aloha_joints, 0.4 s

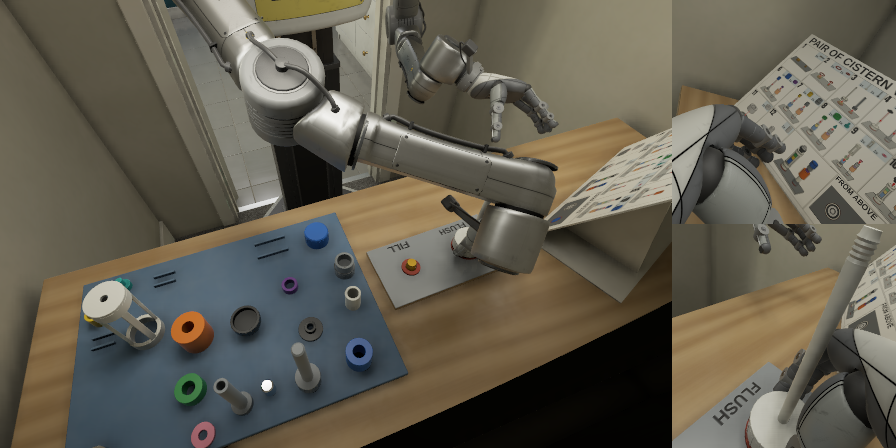R joints 72 0 -74 44 114 -71 -58, 556 164 38, -31 -11 -94, -34 94 0, 51, tips 13 17 134, 26 84 136, 7 85 135, -11 44 68. L joints -32 18 -20 132 -54 -60 142, 399 362 133, 89 -6 -46, -7 -100 0, 104, tips 9 10 133, 25 -112 135, 6 -113 135, -11 -113 131. Torso joints 786. Base. Camera 845 -191 600, -59 18 -79, 33 94 -3
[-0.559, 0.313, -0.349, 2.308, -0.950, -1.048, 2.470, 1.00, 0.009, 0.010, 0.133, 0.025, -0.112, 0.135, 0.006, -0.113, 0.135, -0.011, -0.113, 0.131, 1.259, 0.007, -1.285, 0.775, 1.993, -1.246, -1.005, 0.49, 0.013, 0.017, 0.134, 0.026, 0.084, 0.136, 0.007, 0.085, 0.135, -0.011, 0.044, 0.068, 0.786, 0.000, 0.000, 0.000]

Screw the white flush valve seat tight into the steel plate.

[-0.558, 0.312, -0.350, 2.310, -0.949, -1.051, 2.467, 1.00, 0.009, 0.010, 0.133, 0.025, -0.112, 0.135, 0.007, -0.113, 0.135, -0.011, -0.113, 0.131, 1.245, 0.225, -1.441, 1.200, 1.917, -0.825, -0.488, 0.35, 0.014, 0.031, 0.132, 0.025, 0.075, 0.135, 0.007, 0.077, 0.134, -0.011, 0.045, 0.063, 0.785, 0.000, 0.000, 0.000]
